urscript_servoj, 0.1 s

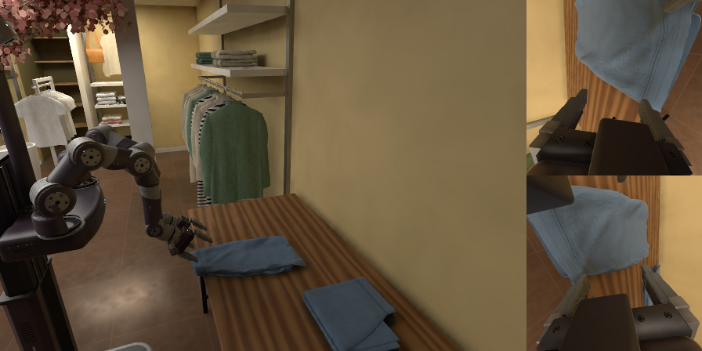R joints -23 45 55 80 24 -51 -89, 501 -79 118, 77 -2 -64, 64 -2 77, 94. L joints -24 53 49 81 21 -53 -88, 503 65 96, 77 -2 -64, -64 2 -77, 94. Torso joints 862. Base. Camera 370 -1205 877, 32 88 -36, 94 -34 -1
servoj([-0.4060, 0.7941, 0.9650, 1.4046, 0.4258, -0.8988, -1.5543]) # right
rq_move(0) # right
servoj([-0.4149, 0.9322, 0.8522, 1.4109, 0.3695, -0.9233, -1.5415]) # left
rq_move(1) # left
set_torso([0.862])
set_base([0.000, 0.000, 0.0000])

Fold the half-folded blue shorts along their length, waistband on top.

servoj([-0.4401, 0.7675, 1.0180, 1.4564, 0.4286, -0.9612, -1.5033]) # right
servoj([-0.4336, 0.9089, 0.9109, 1.4630, 0.3658, -1.0046, -1.5015]) # left
set_base([0.000, 0.000, -0.0004])
